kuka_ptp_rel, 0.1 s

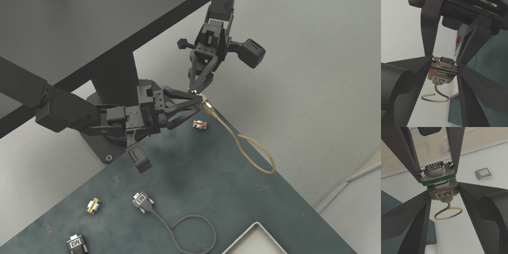R joints 42 35 109 161 57 -78, 462 -32 939, 53 85 4, -1 -4 100, 33. L joints 49 35 106 169 51 -82, 435 -13 940, 53 -85 0, -2 -1 -100, 30. Camera 654 -240 1501, -27 28 -92, 65 76 4

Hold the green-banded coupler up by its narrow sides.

R: PTP_REL {A1 -0.01, A2 0.00, A3 0.00, A4 -0.09, A5 0.00, A6 0.09}
R: GRIP(28.8)
L: GRIP(25.7)
